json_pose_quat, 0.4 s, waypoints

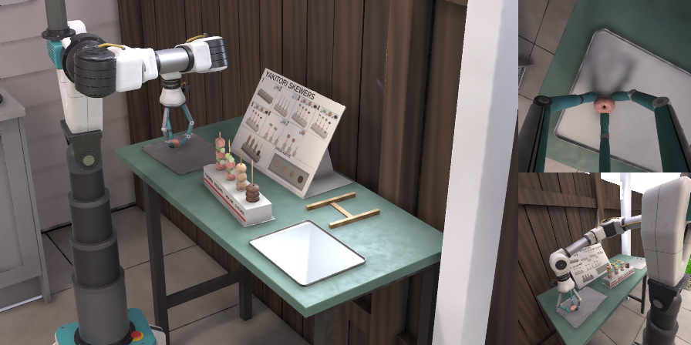R 363 281 18, 0 0 -100, 15 -99 0, 26, tips 0 -20 199, 17 10 199, -17 10 199. Base. Camera -357 -2137 1156, 35 82 -45, 92 -40 -1
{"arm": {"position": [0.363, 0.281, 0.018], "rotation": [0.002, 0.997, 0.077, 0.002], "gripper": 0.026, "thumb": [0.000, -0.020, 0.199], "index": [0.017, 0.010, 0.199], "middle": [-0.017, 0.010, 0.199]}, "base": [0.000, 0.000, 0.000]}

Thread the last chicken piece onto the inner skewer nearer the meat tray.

{"arm": {"position": [0.363, 0.275, 0.040], "gripper": 0.012, "thumb": [0.000, -0.015, 0.198], "index": [0.010, 0.006, 0.197], "middle": [-0.008, 0.005, 0.197]}}
